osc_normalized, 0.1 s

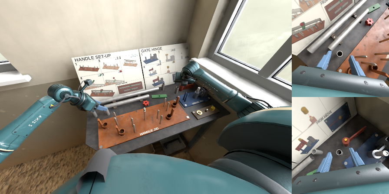R 547 -446 105, 49 -29 -83, -51 -86 0, 55. L 535 75 94, 26 -47 -85, -87 -49 0, 55. Base. Head -20 45. Camera 106 -29 528, 67 -25 -70, -35 -94 0

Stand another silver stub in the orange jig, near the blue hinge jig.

[0.027, 0.001, -0.062, 0.000, 0.000, 0.000, 0.00, 0.012, -0.021, -0.050, 0.000, 0.000, 0.000, -0.01, 0.000, 0.000, 0.000, 0.000, 0.000]
